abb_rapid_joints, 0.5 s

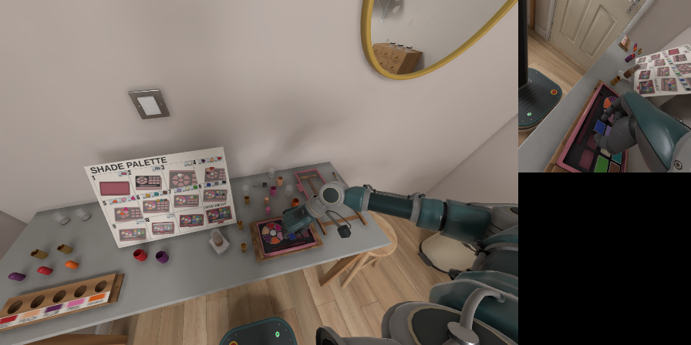R joints 51 75 -79 116 104 -49 -66, 363 -191 33, 1 1 -100, -1 100 1, 16, tips 15 24 124, 15 65 125, 7 44 71, -10 41 63, -22 40 57. Torso joints 707. Base. Camera 131 -22 629, 68 -15 -72, -22 -98 0
MoveAbsJ [51.0,74.7,-79.2,115.7,104.5,-48.5,-66.2], vmax, fine, tool0;
g_MoveTo 15.8;
Set_thumb [14.8,23.8,124.3];
Set_index [15.5,65.2,125.4];
Set_middle [6.8,44.0,70.6];
Set_ring [-9.7,41.1,62.6];
Set_little [-21.6,40.0,56.6];
Set_torso [706.8];
Set_base [0.0,0.0,0.0];

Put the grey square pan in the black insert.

MoveAbsJ [51.8,75.4,-78.4,116.7,104.8,-49.6,-65.2], vmax, fine, tool0;
g_MoveTo 15.4;
Set_thumb [14.8,25.5,124.3];
Set_index [14.4,67.5,125.4];
Set_middle [5.8,44.0,73.6];
Set_ring [-9.7,41.1,64.6];
Set_little [-21.7,39.9,58.5];
Set_base [-0.2,-0.1,0.0];
